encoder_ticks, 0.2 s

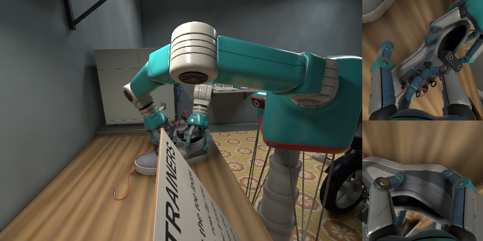R joints 97 4 -85 80 86 -55 -75, 370 194 58, 8 39 -92, -99 15 -3, 84, tips 0 -51 123, 55 0 123, 0 46 123, -58 0 123. L joints 95 58 -102 83 -48 79 -109, 458 251 92, -35 -23 -91, -69 -59 42, 0, tips 0 5 111, 76 0 122, 0 -7 112, -76 0 121. Torso joints 457. Base. Camera 207 803 364, 31 -90 -30, -95 -32 -3
3147,2095,1079,2954,3025,1422,1194,84,0,-51,123,55,0,123,0,46,123,-58,0,123,3125,2708,885,2988,1497,2948,806,0,0,5,111,76,0,122,0,-7,112,-76,0,121,457,0,0,2048

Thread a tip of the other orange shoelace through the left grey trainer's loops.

3140,2095,1078,2954,3025,1428,1188,69,1,-17,116,6,-3,110,12,4,108,-23,-3,120,3124,2715,886,2996,1497,2942,809,3,0,11,110,92,0,112,0,-10,110,-92,0,113,457,0,0,2048
